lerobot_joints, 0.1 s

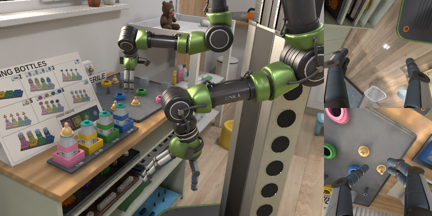R joints 18 -17 108 -39 -87 -95, 323 -371 108, 0 1 -100, 20 98 1, 41, tips 0 -30 146, 12 29 147, -12 29 147. L joints 0 -29 107 0 -100 0, 257 219 48, 30 0 -95, -95 0 -30, 126, tips 0 75 145, 12 -74 147, -12 -74 147. Torso joints 713. Base. Camera 429 911 592, -18 -89 -41, -98 17 5
{"right_j1.pos": 17.9, "right_j2.pos": -16.9, "right_j3.pos": 107.7, "right_j4.pos": -39.3, "right_j5.pos": -86.7, "right_j6.pos": -95.5, "right_grip.pos": 33, "right_thumb_x.pos": 0.0, "right_thumb_y.pos": -29.9, "right_thumb_z.pos": 145.8, "right_index_x.pos": 11.5, "right_index_y.pos": 28.6, "right_index_z.pos": 147.2, "right_middle_x.pos": -11.5, "right_middle_y.pos": 28.6, "right_middle_z.pos": 146.9, "left_j1.pos": -0.3, "left_j2.pos": -29.3, "left_j3.pos": 107.4, "left_j4.pos": 0.2, "left_j5.pos": -100.4, "left_j6.pos": 0.1, "left_grip.pos": 100, "left_thumb_x.pos": 0.0, "left_thumb_y.pos": 75.2, "left_thumb_z.pos": 145.4, "left_index_x.pos": 11.5, "left_index_y.pos": -74.1, "left_index_z.pos": 146.5, "left_middle_x.pos": -11.5, "left_middle_y.pos": -74.1, "left_middle_z.pos": 146.5, "t1.pos": 713.1, "forward.pos": 0.0, "left.pos": 0.0, "turn_left.pos": 0.0}

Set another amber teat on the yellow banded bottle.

{"right_j1.pos": 27.8, "right_j2.pos": -17.2, "right_j3.pos": 105.2, "right_j4.pos": -39.5, "right_j5.pos": -80.2, "right_j6.pos": -99.1, "right_grip.pos": 33, "right_thumb_x.pos": 0.0, "right_thumb_y.pos": -30.0, "right_thumb_z.pos": 145.8, "right_index_x.pos": 11.5, "right_index_y.pos": 28.7, "right_index_z.pos": 147.2, "right_middle_x.pos": -11.5, "right_middle_y.pos": 29.0, "right_middle_z.pos": 147.1, "left_j1.pos": -0.4, "left_j2.pos": -29.3, "left_j3.pos": 107.4, "left_j4.pos": 0.2, "left_j5.pos": -100.4, "left_j6.pos": 0.1, "left_grip.pos": 100, "left_thumb_x.pos": 0.0, "left_thumb_y.pos": 75.2, "left_thumb_z.pos": 145.4, "left_index_x.pos": 11.5, "left_index_y.pos": -74.1, "left_index_z.pos": 146.5, "left_middle_x.pos": -11.5, "left_middle_y.pos": -74.1, "left_middle_z.pos": 146.5, "t1.pos": 713.1, "forward.pos": -0.1, "left.pos": 0.0, "turn_left.pos": 0.0}
